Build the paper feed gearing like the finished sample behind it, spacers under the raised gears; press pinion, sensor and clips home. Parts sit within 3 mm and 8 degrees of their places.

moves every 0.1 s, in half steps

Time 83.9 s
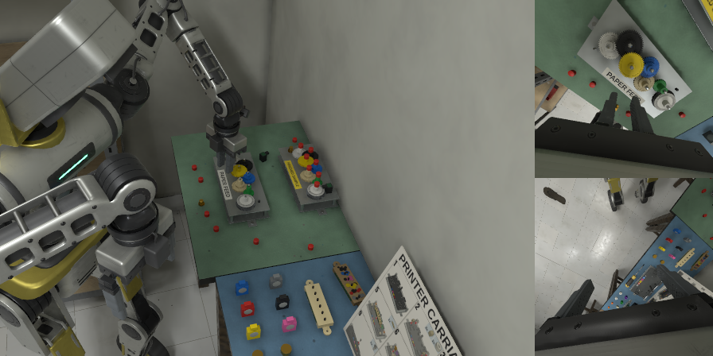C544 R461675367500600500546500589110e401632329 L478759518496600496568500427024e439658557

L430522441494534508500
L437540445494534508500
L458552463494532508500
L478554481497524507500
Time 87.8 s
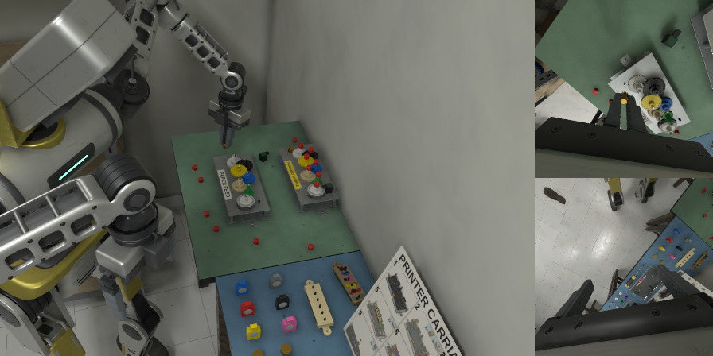C544 R460675367500600500546500589110e401633329 L479758544491599488582500442011e432654557

L500530500
L500552500
L500546500
L500526500
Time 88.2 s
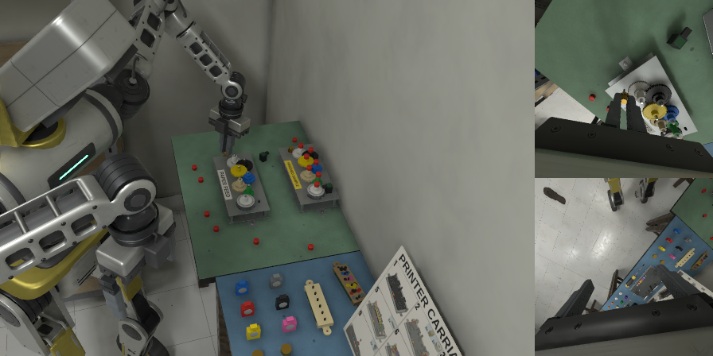C544 R461675367500600500546500589110e401633329 L479766544491599487582500442011e437658558

L500520500
L498526499
L500534500
L499536502
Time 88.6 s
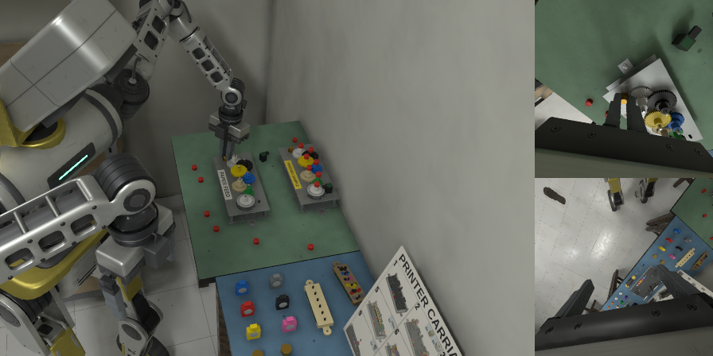C544 R460675367500600500546500589110e401632329 L479771544491599487582500442011e440660558

L500520500
L500498500500500500500
L500496500
L500494500
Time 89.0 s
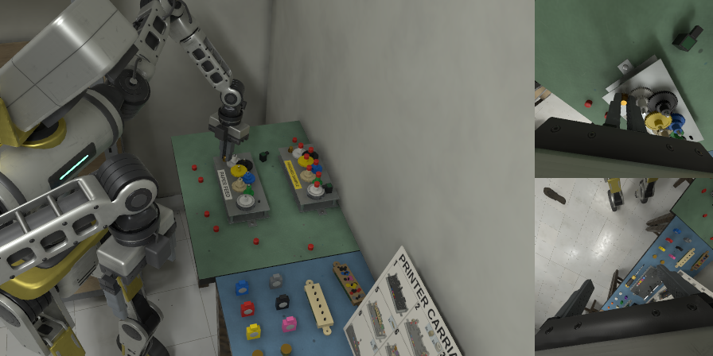C544 R461676367500600500546500589110e401633329 L479771544491599487582500442011e440660558

hold
hold
L500494500500500500510
L500494500500500500508
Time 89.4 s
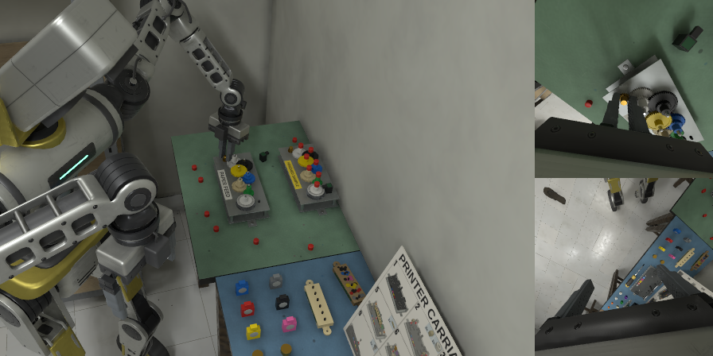C544 R461675367500600500546500589110e401632329 L479771544492599488582500442021e439660558

L500494500
L500470500
L500438500e461478499
L505414503502502501500e448470498
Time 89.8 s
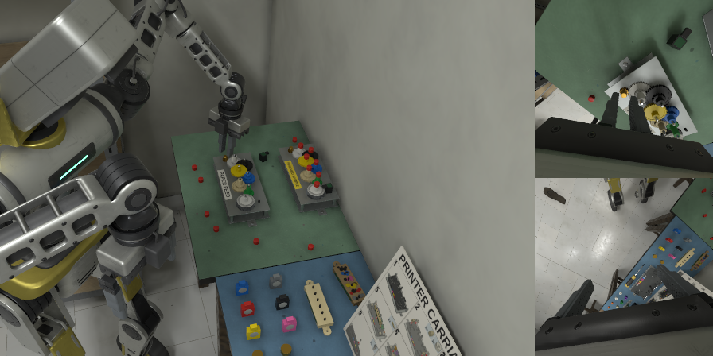C544 R461675367500600500546500589110e401632329 L479764544491599488582500442019e435657558

L518410508503506499500
L548438520504512495500
L581472530507518494510
L596502535507520494500
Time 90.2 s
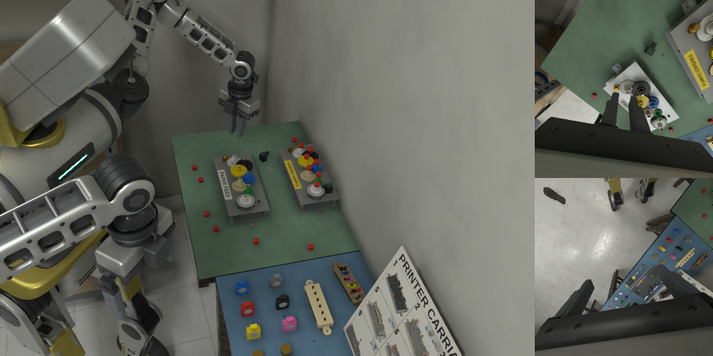C544 R460675367500600500546500589110e401632329 L489750548493599492576500436024e433655557

L593526536507520494500
L573556529508518493500
L553578520509518491500
L529580513506516492500
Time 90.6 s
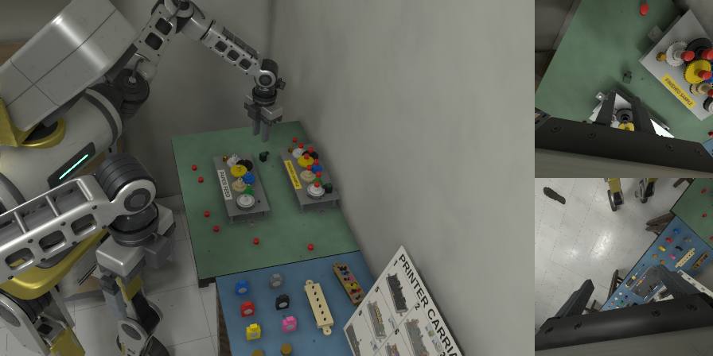C544 R461675367500600500546500589110e401632329 L505761554497600498567500425029e448664557

L513566506505512494500
L501538503503508497500
hold
hold
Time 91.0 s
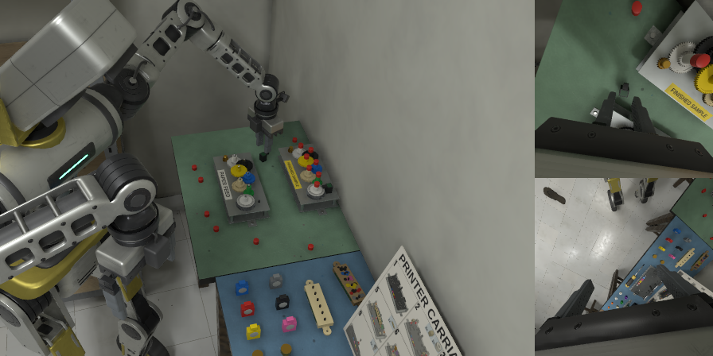C544 R461675367500600500546500589110e401632329 L507770555500600500562500421029e452667556

L500500500
L500504500
L500520500500498500500
L500538500500496500500
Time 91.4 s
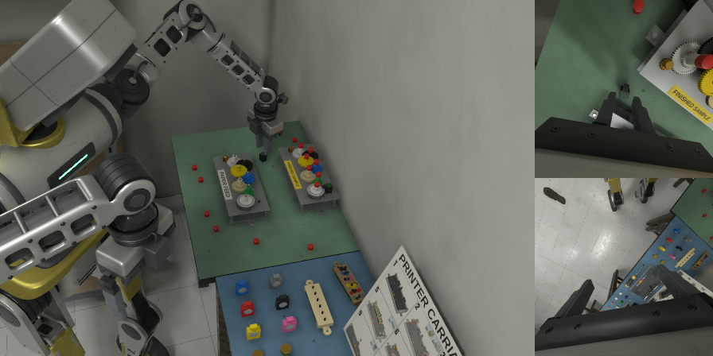C544 R460675367500600500546500589110e401632329 L507772555500600500562500422029e453668555

L501540498
L500530500
L500518500
L500510500
